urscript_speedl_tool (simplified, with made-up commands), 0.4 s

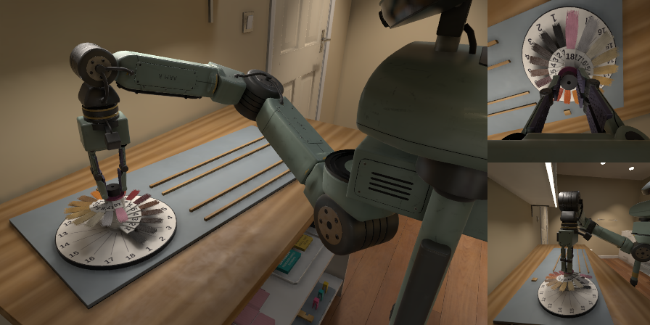R -260 390 653, 0 100 0, -86 0 -52, 28. Base. Camera 518, 1 45 89, 100 -3 0

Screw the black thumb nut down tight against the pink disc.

speedl(in_tool([0.001, 0.001, 0.000, 0.00, 0.00, 2.07]), a=5)
rq_move(255)
set_base([0.000, 0.000, 0.000])
